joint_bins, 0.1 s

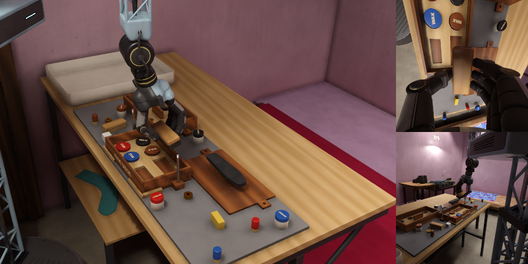R joints -9 53 3 129 -21 -17 -11, 559 141 185, 20 18 -96, 71 65 27, 38, tips 0 -32 175, 30 30 178, 0 30 178, -30 30 178. Torso joints 789. Camera 889 -1024 891, -16 85 -51, 98 20 2

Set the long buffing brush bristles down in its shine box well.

125 137 126 125 130 119 126 39 128 128 128 128 128 128 128 128 128 128 128 128 128
